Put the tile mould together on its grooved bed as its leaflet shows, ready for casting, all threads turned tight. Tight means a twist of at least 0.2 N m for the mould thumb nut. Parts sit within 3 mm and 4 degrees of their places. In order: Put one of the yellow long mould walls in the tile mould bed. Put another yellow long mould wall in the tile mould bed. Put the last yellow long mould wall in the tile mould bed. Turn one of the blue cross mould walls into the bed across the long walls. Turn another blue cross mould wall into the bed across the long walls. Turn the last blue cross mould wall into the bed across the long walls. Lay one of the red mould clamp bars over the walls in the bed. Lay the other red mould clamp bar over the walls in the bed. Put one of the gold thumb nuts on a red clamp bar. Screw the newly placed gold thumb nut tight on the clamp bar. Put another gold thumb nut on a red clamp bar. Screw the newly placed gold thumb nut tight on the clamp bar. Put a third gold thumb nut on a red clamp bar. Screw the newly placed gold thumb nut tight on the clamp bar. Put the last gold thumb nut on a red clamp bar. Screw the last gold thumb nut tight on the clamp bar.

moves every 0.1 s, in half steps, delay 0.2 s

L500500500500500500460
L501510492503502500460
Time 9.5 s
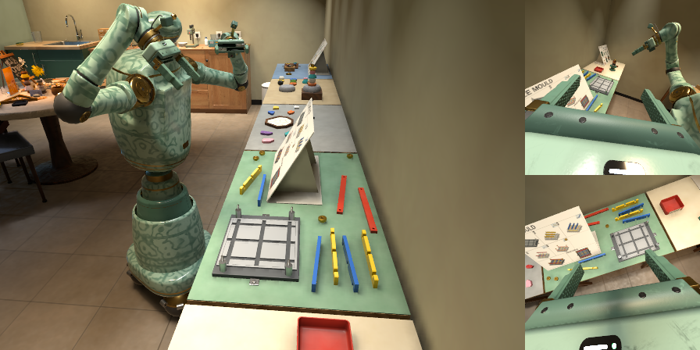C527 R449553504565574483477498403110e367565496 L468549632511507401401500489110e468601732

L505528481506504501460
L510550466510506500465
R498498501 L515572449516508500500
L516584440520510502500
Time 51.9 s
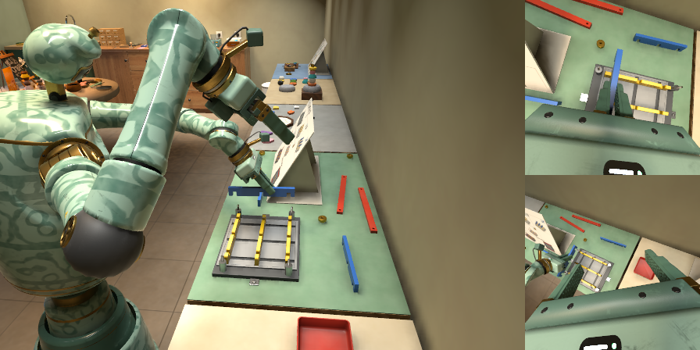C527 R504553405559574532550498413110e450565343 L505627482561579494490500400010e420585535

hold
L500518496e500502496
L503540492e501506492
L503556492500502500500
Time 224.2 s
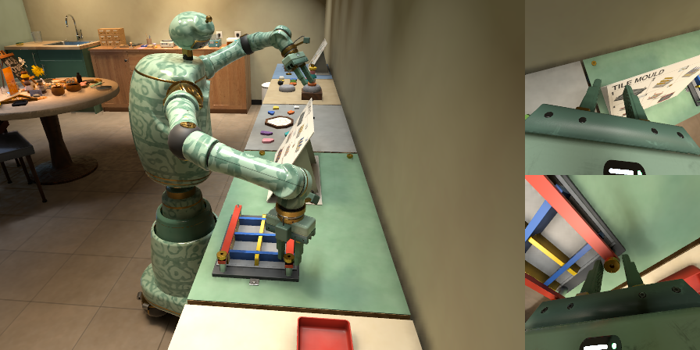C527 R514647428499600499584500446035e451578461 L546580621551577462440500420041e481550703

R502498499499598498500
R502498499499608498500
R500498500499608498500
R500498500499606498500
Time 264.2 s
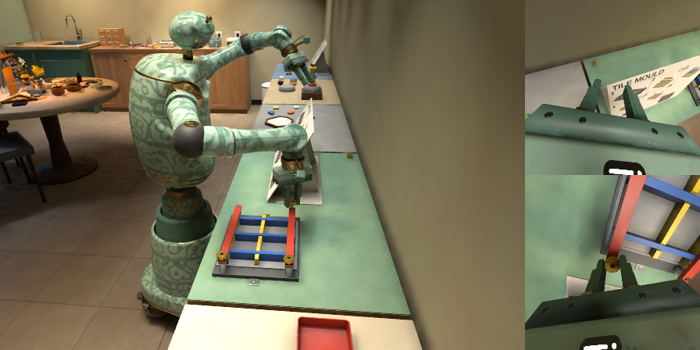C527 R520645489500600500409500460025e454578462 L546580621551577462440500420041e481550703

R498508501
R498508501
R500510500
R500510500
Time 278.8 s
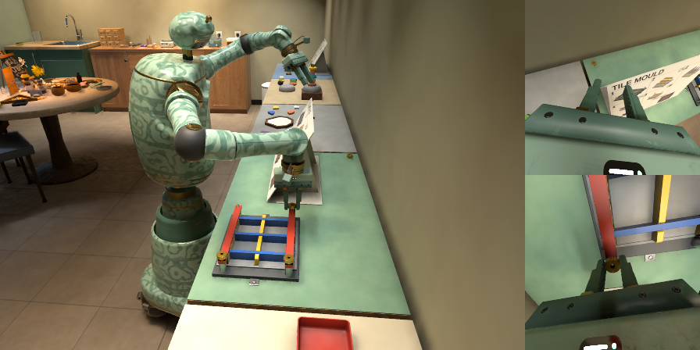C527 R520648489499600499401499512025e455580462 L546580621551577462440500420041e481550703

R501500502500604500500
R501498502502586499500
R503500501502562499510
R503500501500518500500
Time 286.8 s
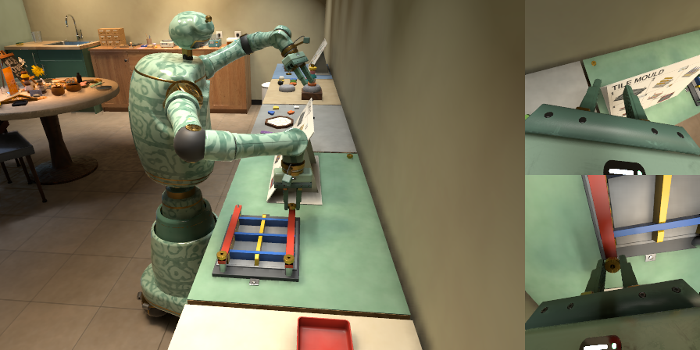C527 R520648489500600500401500513025e455580462 L546580621551577462440500420041e481550703

R501498502500606500500
R501498502500586500500
R503498501500560500510
R503498501502518499500
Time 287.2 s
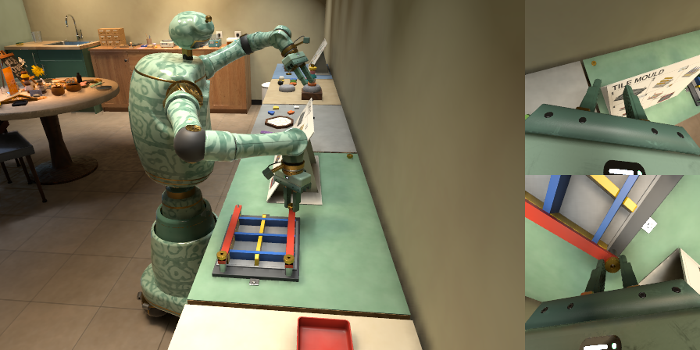C527 R520648489499600499439500580025e455581462 L546580621551577462440500420041e481550703

R501500502502478499500
R498500501500440500500
R498500501500414500500
R500500500500404500500
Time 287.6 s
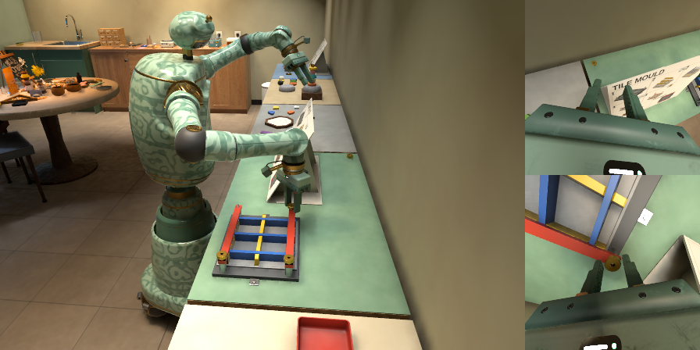C527 R521648490500600500442500581035e455581462 L546580621551577462440500420041e481550703

R500500500500402500500
R500498500500402500500
R497498499500404500500
R497498499499404498500
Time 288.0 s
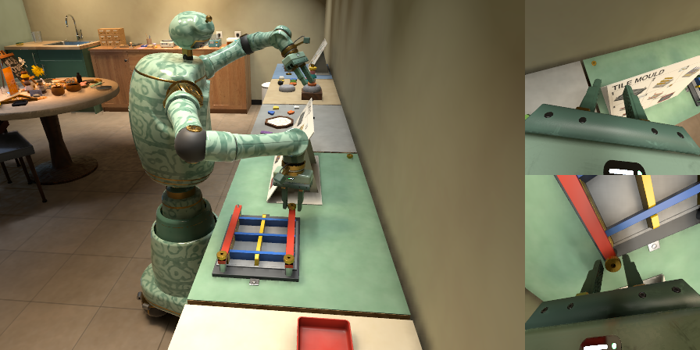C527 R521648490499600500402499522035e455581462 L546580621551577462440500420041e481550703

R500498500499402498500e502492499
R500500500500402500500
R500498500500404500500
R497500499500404500500
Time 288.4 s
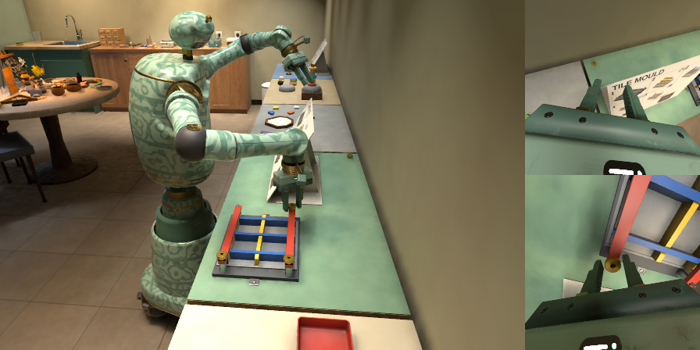C527 R521648490500600499414499450035e455580462 L546580621551577462440500420041e481550703

R500498500500404500500
R500500500500404500500
R500500500500402500500
R498500501500404500500
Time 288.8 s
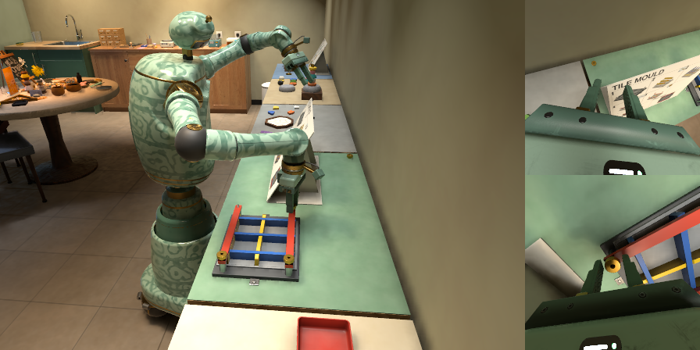C527 R520648490499600500470499405035e455580462 L546580621551577462440500420041e481550703

R498498501502406499500
R500498500502422499500
R499498498499442498500
R500498500500468500500
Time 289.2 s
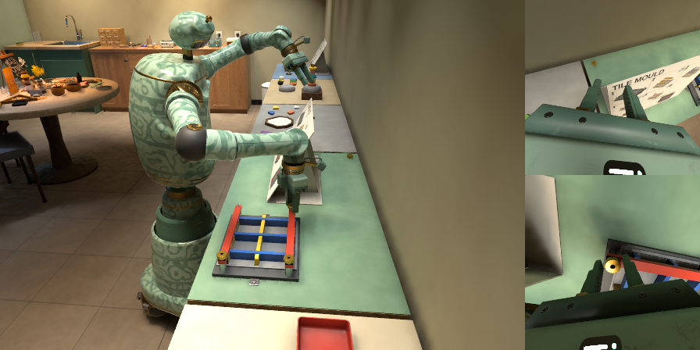C527 R520648490499600500540500408035e455580462 L546580621551577462440500420041e481550703

R498500501500490500500
hold
hold
R499498498500526500483
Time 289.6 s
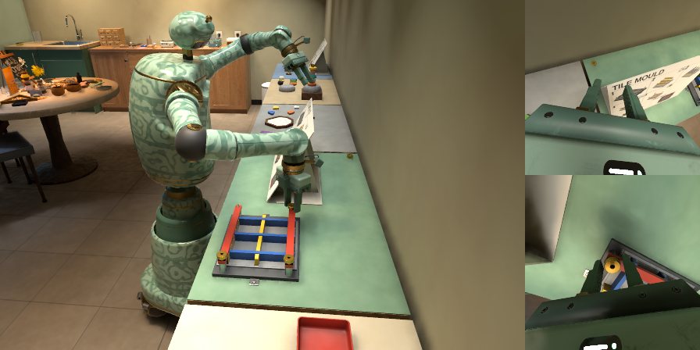C527 R520648490499600500558500418035e455580462 L546580621551577462440500420041e481550703

R500498500500554500500
R500498500500578500500
R500498500500598500500
R500498500500606500500
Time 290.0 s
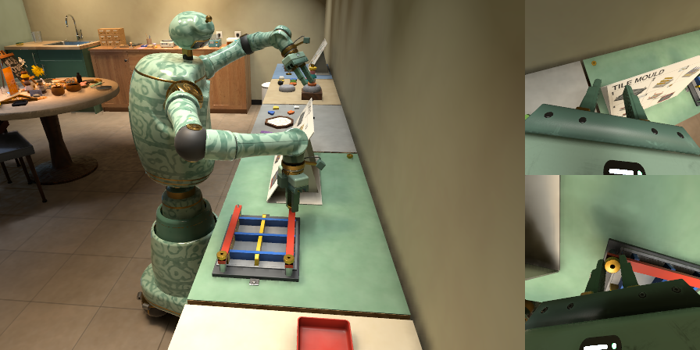C527 R520648490499600500533500406025e455580462 L546580621551577462440500420041e481550703

R500498500500608500500
R500498500500608500500
R500498500500606500500
R500498500500606500500
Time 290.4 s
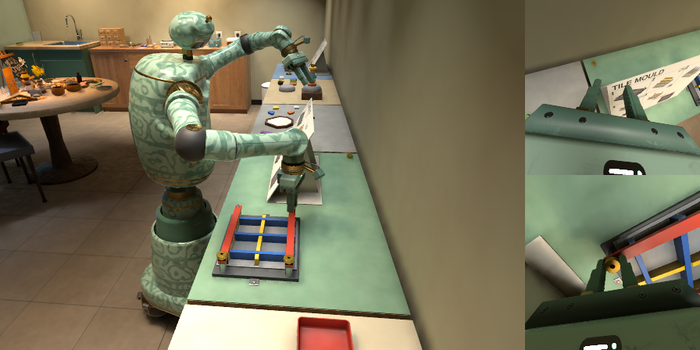C527 R520648489500600499455499411025e455580462 L546580621551577462440500420041e481550703

R500498500500608500500
R501498502500608500500
R501498502500608500500
R501498502500606500500
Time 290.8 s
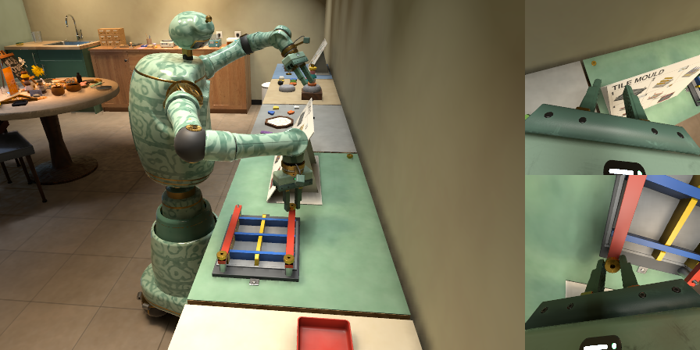C527 R520648489499600499404499472025e455581462 L546580621551577462440500420041e481550703

R501498502500606500500
R501498502500608500500e502494499
R501498502502604499500
R501498502502586499500
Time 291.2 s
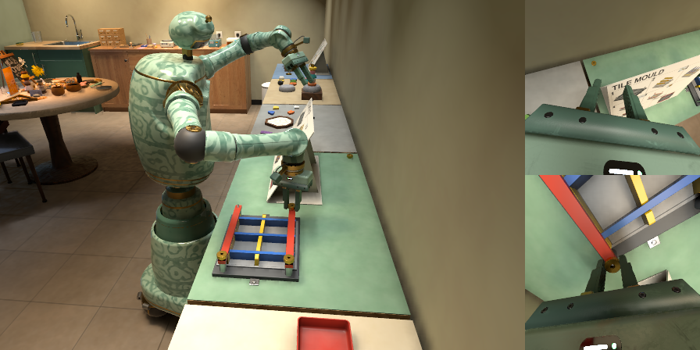C527 R520648489499600499414500551025e455581462 L546580621551577462440500420041e481550703

R503498501500562500510
R503498501500520500500
R498500501500476500500
R498500501500438500500
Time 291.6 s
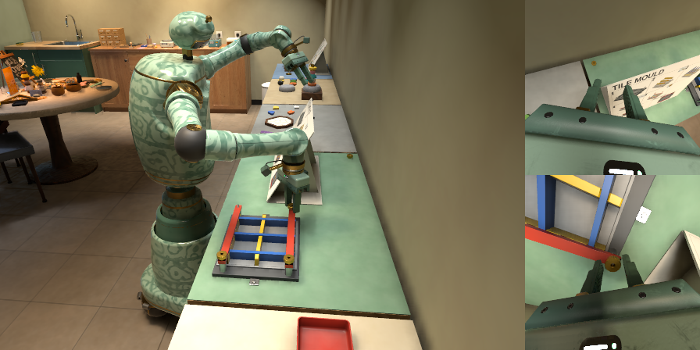C527 R521648489499600499454501589035e455580462 L546580621551577462440500420041e481550703

R498500501500414500500
R500500500500404500500
R500498500500402500500
R498498501500404500500
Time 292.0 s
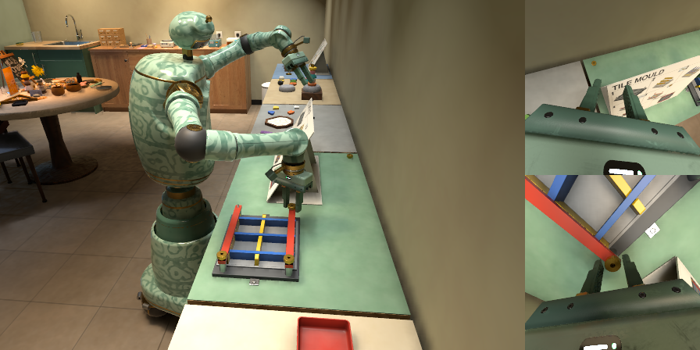C527 R521648490500600499417500556035e455580462 L546580621551577462440500420041e481550703

R498498501500404500500
R499500498500402500500
R499500498500402500500
R498500501500404500500
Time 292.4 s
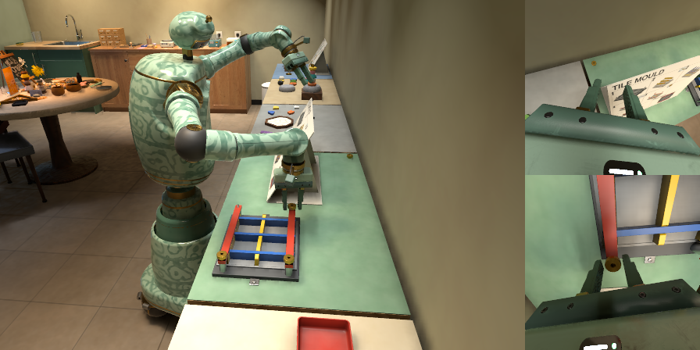C527 R520648490499600499401499485035e455580462 L546580621551577462440500420041e481550703

R498498501500404500500
R500498500500404500500
R500498500500402500500
R500500500500402500500
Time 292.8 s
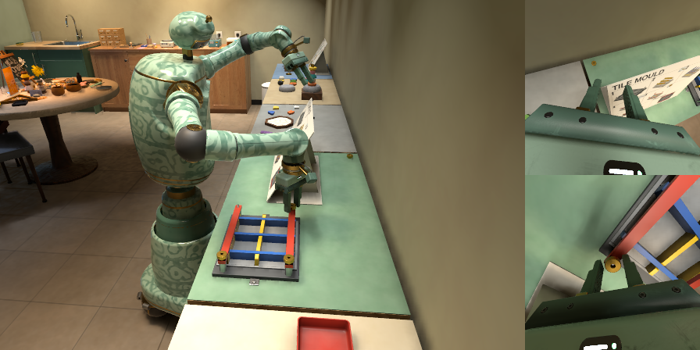C527 R520648490499600499437499422035e455580462 L546580621551577462440500420041e481550703

R500500500502404499500
R498500501502404499500
R497498499499406498500
R499498498499420498500
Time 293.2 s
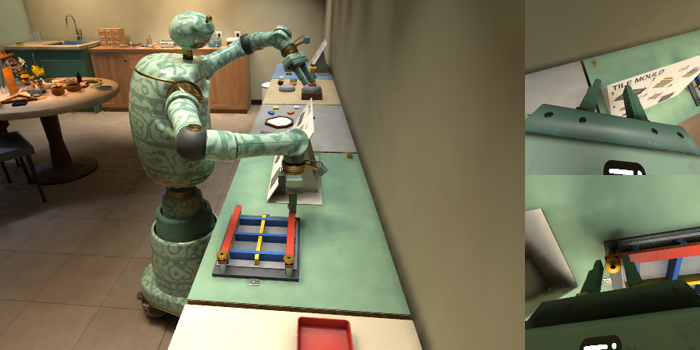C527 R521648490499600500506500400035e455580462 L546580621551577462440500420041e481550703

R500498500500446500483
R500500500500494500500
R500500500500542500500
R500500500500578500500
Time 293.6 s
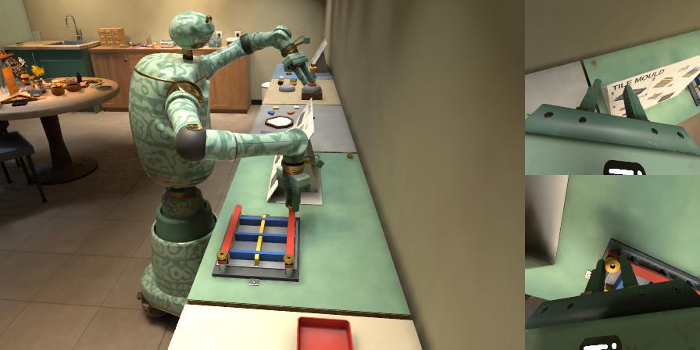C527 R520648490499600500553500415025e455580462 L546580621551577462440500420041e481550703

R500500500500598500500
R500500500500606500500
R500500500500606500500
R500500500500606500500
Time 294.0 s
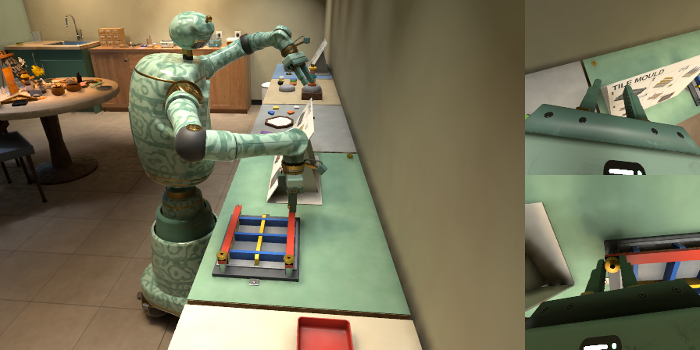C527 R520648490499600500494499400025e455580462 L546580621551577462440500420041e481550703

R500500500500608500500
R498498501500606500500
R500498500500606500500e502492499
R501498502500608500500
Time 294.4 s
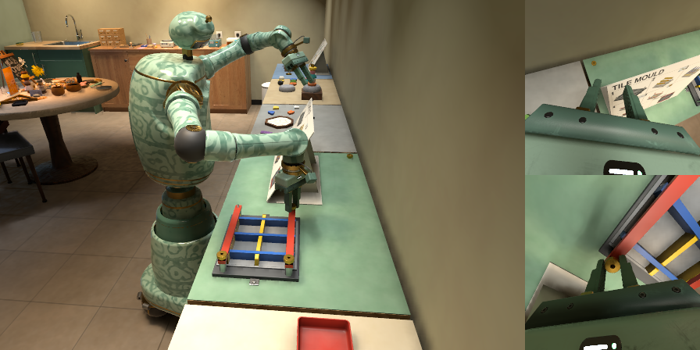C527 R520648489500600499423499436025e455581462 L546580621551577462440500420041e481550703

R501498502500608500500
R501498502500608500500
R501498502500608500500
R501498502500608500500
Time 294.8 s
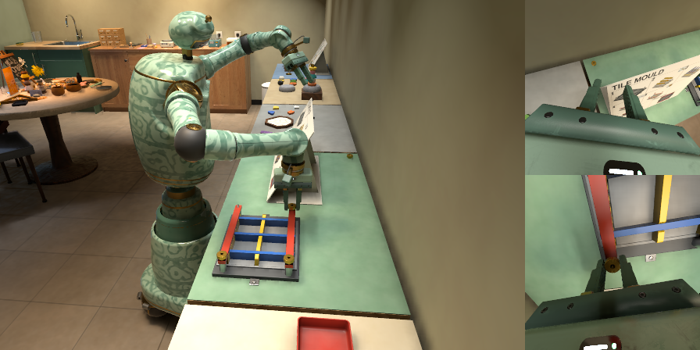C527 R520648489499600499401500513025e455580462 L546580621551577462440500420041e481550703

R501498502502604499500
R501498502502586499500
R503498501500562500510
R503498501500518500500
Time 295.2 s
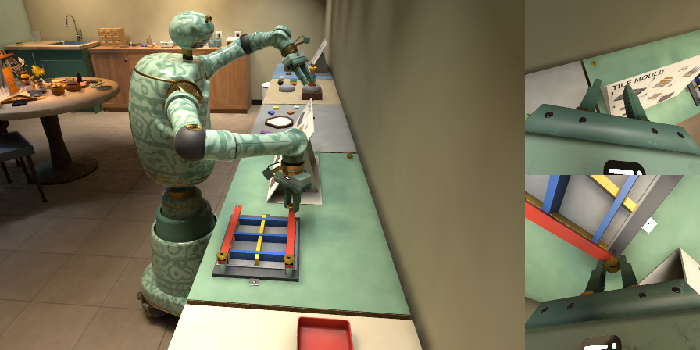C527 R520648489499600499439500580025e455580462 L546580621551577462440500420041e481550703

R501500502500476500500
R498500501500440500500
R497500499500414500500
R497500499500404500500
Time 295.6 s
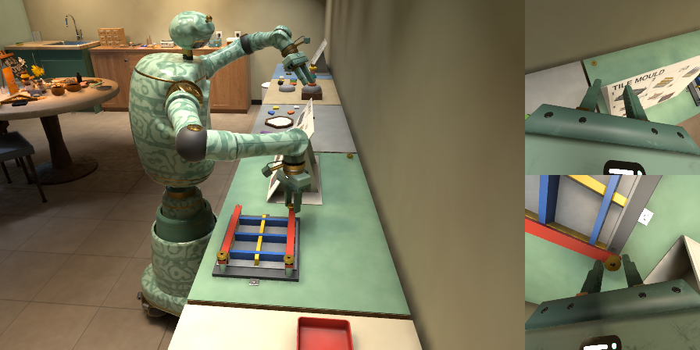C527 R521648490499600499442500581035e455581463 L546580621551577462440500420041e481550703

R498500501500402500500
R500498500500402500500
R500498500500404500500
R500500500500404500500
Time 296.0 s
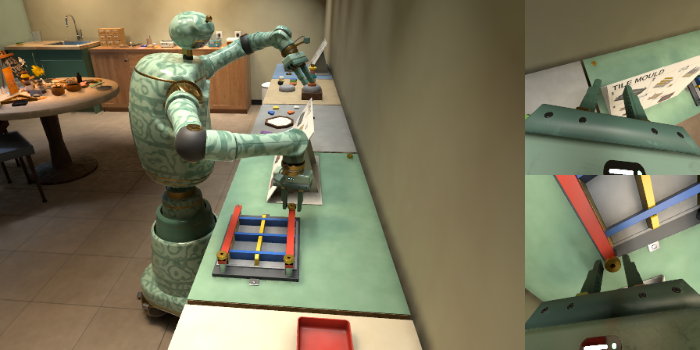C527 R520648490499600499402500522035e455580462 L546580621551577462440500420041e481550703

R500500500500404500500
R498498501500402500500
R498498501500402500500
R500498500500402500500
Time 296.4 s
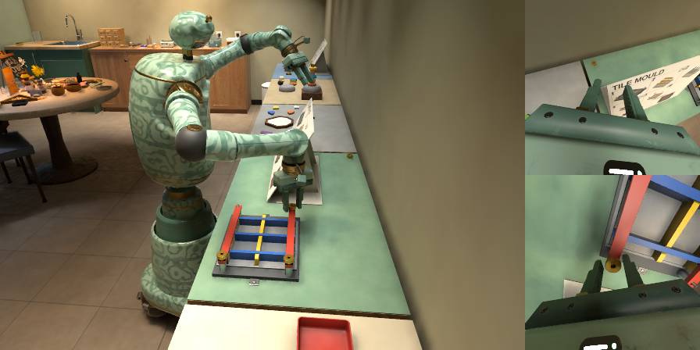C527 R521648490499600499413499451035e455580462 L546580621551577462440500420041e481550703

R500500500500404500500
R500500500502404499500
R500498500502404499500
R499498498499402498500
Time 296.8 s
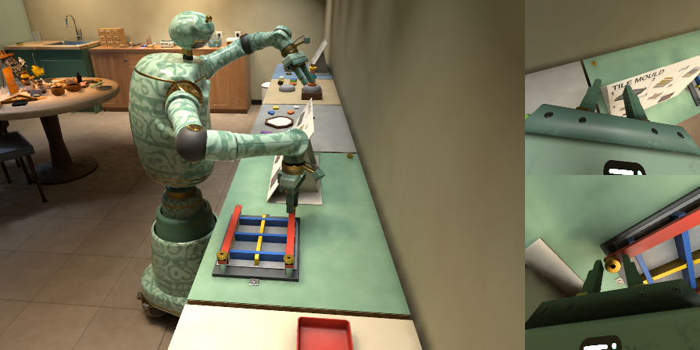C527 R520648490499600499470499405035e455581463 L546580621551577462440500420041e481550703

R497498499499406498500
R498498501500422500500
R500500500500442500500
R500500500500468500500
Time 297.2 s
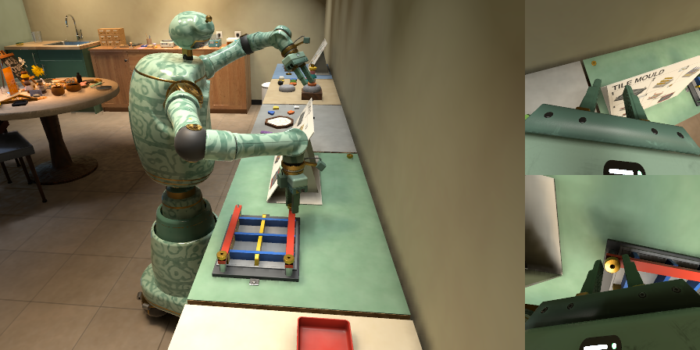C527 R520648490500600499540500408035e455580462 L546580621551577462440500420041e481550703

hold
hold
R498498501500526500465
R500498500500554500500
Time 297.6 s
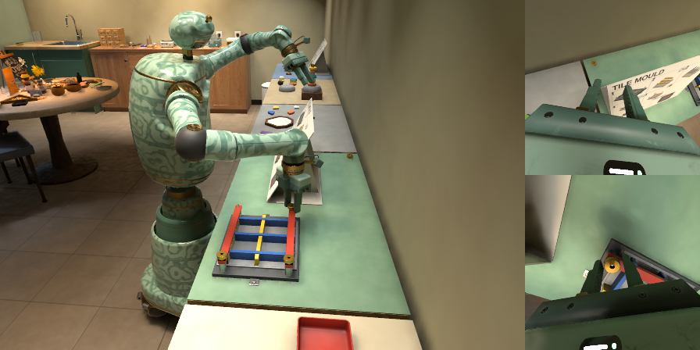C527 R520648490499600499558500418035e455580462 L546580621551577462440500420041e481550703

R500500500500580500500
R500500500500598500500
R500500500500606500500
R500500500500608500500
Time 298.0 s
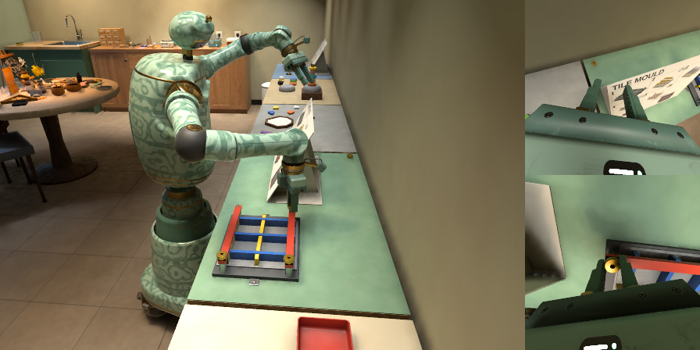C527 R520648490499600499515500401025e455580462 L546580621551577462440500420041e481550703

R498500501500608500500
R498500501500608500500
R498500501500608500500e502494499
R498500501500606500500
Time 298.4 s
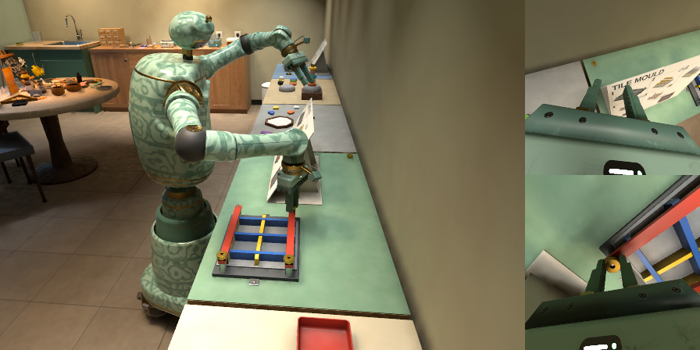C527 R520648489499600499437499422025e455581462 L546580621551577462440500420041e481550703

R501500502500608500500
R501500502500604500500
R500498500500480500500
hold
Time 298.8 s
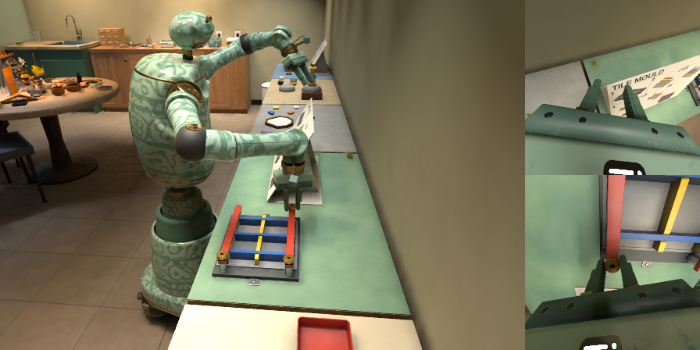C527 R520648489499600499400499492026e455580462 L546580621551577462440500420041e481550703

hold
hold
hold
R500498500500516500500
R500498500500530500500
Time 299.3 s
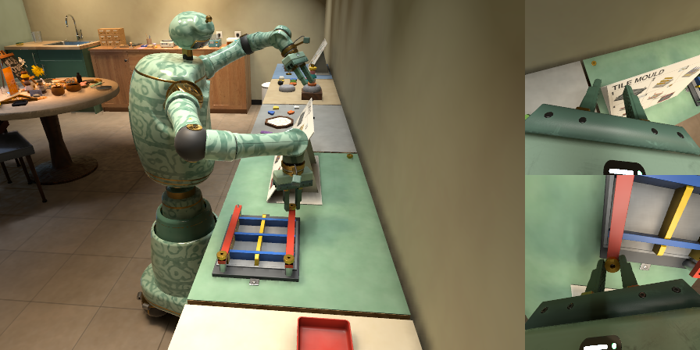C527 R520648489499600499404499474024e455580462 L546580621551577462440500420041e481550703

R500498500500540500500
R500498500500544500500
R500498500500546500500
R500498500500548500500
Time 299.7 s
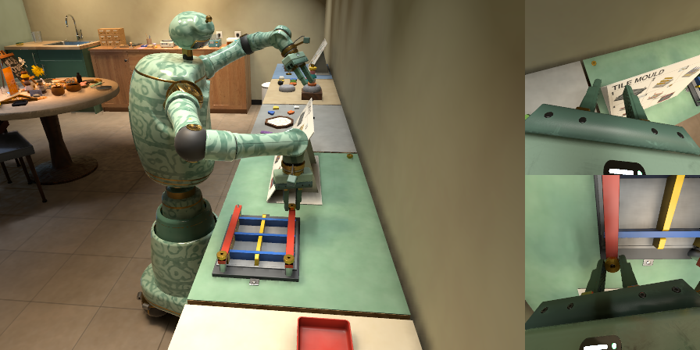C527 R520648489499600499400499492024e455580462 L546580621551577462440500420041e481550703

R500498500500548500500
R500498500500544500500
R500498500499534498500
R500498500499524498500
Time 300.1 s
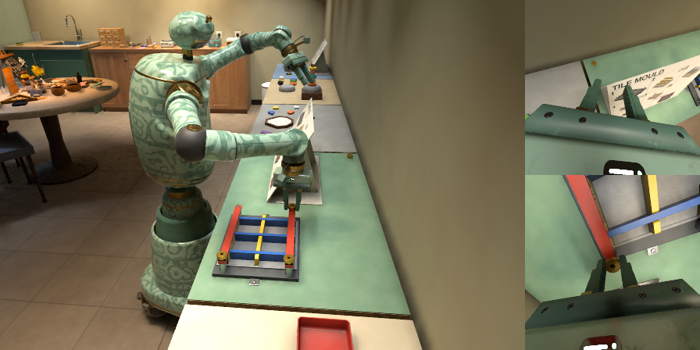C527 R520648489499600499403499526025e455580462 L546580621551577462440500420041e481550703

R500498500500518500500
R500500500500516500500
R500500500500516500500
R500500500500518500500
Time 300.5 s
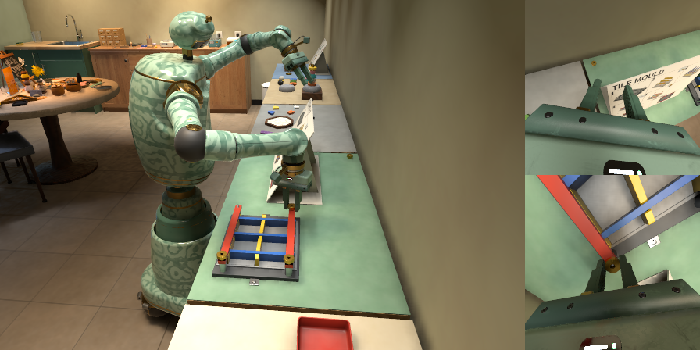C527 R520648489499600499411500545025e455580462 L546580621551577462440500420041e481550703

R500500500500528500500
R500500500502538499500
R500500500502540499500
R502498499500536500500
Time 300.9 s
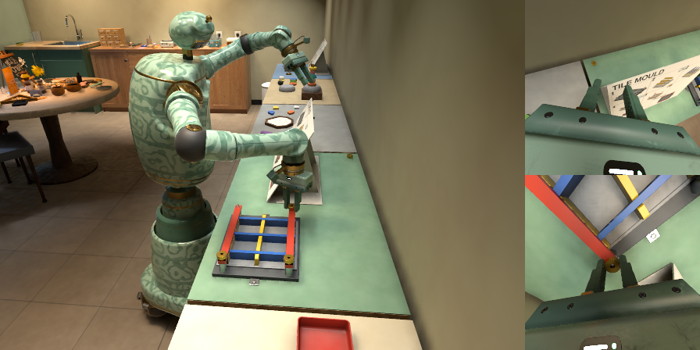C527 R520648489499600499419500558025e455581462 L546580621551577462440500420041e481550703

R502498499500522500500
R502498499499510498500
hold
hold
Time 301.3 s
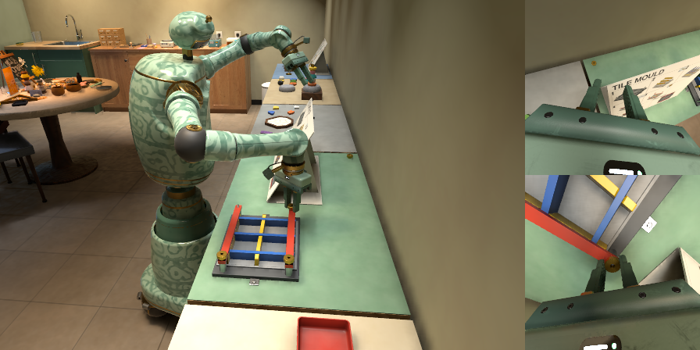C527 R520648490499600500434500575025e455581462 L546580621551577462440500420041e481550703

R500498500500500500521
R500494500
R500478500
R501462502498498501500
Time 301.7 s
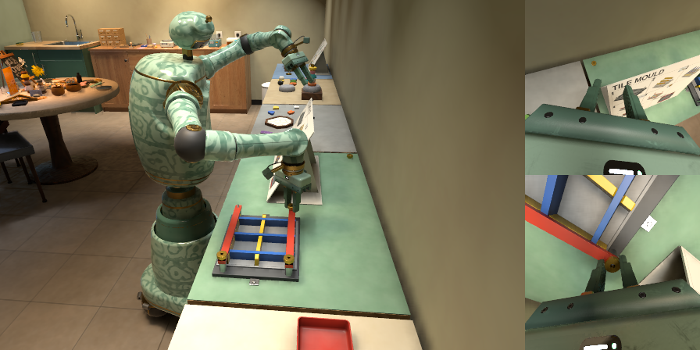C527 R520648489499600499435500576036e455581462 L546580621551577462440500420041e481550703

R502450503497490502500
R503446505495480503500
R503452505494472506500
R503462505493466507500
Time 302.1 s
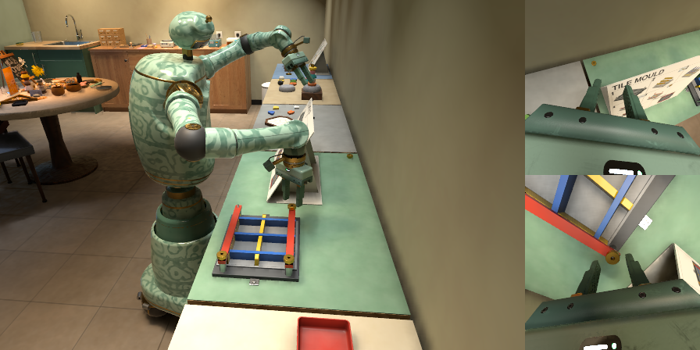C527 R521641490499600498433500574046e455580462 L546580621551577462440500420041e481550703

R502466503492466506500
R502468503492466506500
R504468502492464506500
R504470502491464504500
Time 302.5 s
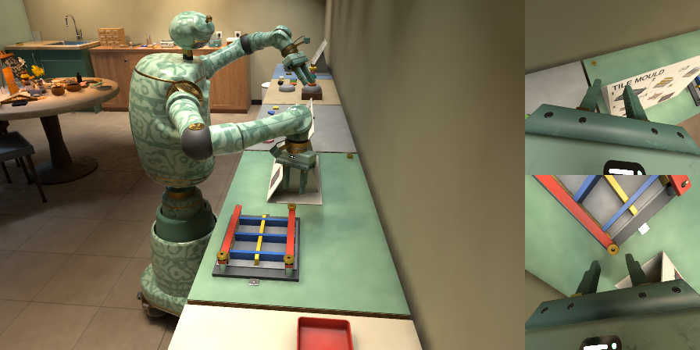C527 R522632491496600493417500556046e459580464 L546580621551577462440500420041e481550703

R504472502491466504500
R504472502489466505500
R504472502489464502500
R504472502489464502500
